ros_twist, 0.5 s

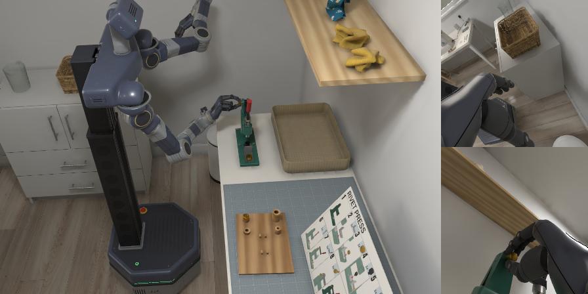R 486 151 206, 100 0 4, -4 0 100, 9, tips 14 32 124, 24 54 125, 7 58 126, -10 43 56, -22 41 51. L 254 696 287, 5 13 -99, 98 17 7, 96, tips 15 12 123, 21 -106 124, 4 -106 125, -13 -107 122, -28 -104 102. Base. Camera 360 -1492 1359, 2 76 -65, 100 -5 -3

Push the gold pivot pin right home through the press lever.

right_twist: {linear: {x: 0.001, y: -0.002, z: -0.002}, angular: {x: 0.00, y: 0.00, z: 0.00}}
right_gripper: {position: 0.029}
right_thumb: {thumb_x: -0.002, thumb_y: -0.037, thumb_z: 0.005}
right_index: {index_x: 0.004, index_y: 0.034, index_z: 0.003}
right_middle: {middle_x: 0.001, middle_y: 0.036, middle_z: 0.005}
right_ring: {ring_x: 0.001, ring_y: -0.003, ring_z: 0.008}
right_little: {little_x: -0.001, little_y: 0.000, little_z: 0.005}
left_twist: {linear: {x: 0.000, y: 0.000, z: 0.000}, angular: {x: 0.00, y: 0.00, z: 0.00}}
left_gripper: {position: 0.096}
left_thumb: {thumb_x: 0.000, thumb_y: 0.000, thumb_z: 0.000}
left_index: {index_x: 0.000, index_y: 0.000, index_z: 0.000}
left_middle: {middle_x: 0.000, middle_y: 0.000, middle_z: 0.000}
left_ring: {ring_x: 0.000, ring_y: 0.000, ring_z: 0.000}
left_little: {little_x: 0.000, little_y: 0.000, little_z: 0.000}
cmd_vel: {linear: {x: 0.000, y: 0.000}, angular: {z: 0.000}}
